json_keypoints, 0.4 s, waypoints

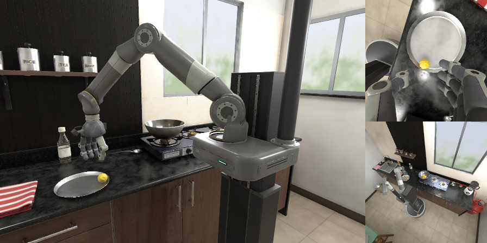R 441 -477 980, -1 1 -100, 38 -93 -2, 58, tips 0 -42 176, 30 39 178, 0 40 178, -30 40 179. Base. Camera 585 495 1346, -54 -82 -21, -83 55 1
{"arm": {"points": [441.8, -478.6, 1100.2, 426.1, -441.0, 980.8, 455.5, -513.2, 979.6], "thumb": [0.0, -41.6, 175.7], "index": [30.3, 39.5, 178.1], "middle": [0.0, 39.6, 178.2], "ring": [-30.3, 39.8, 178.6]}, "base": [0.0, 0.0, 0.000]}

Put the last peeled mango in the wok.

{"arm": {"points": [446.8, -475.7, 1071.3, 429.9, -439.8, 951.5, 463.1, -510.9, 951.2], "thumb": [0.0, -42.1, 175.7], "index": [30.3, 39.3, 178.0], "middle": [0.0, 39.4, 178.1], "ring": [-30.3, 39.7, 178.7]}, "base": [0.2, 0.0, 0.000]}
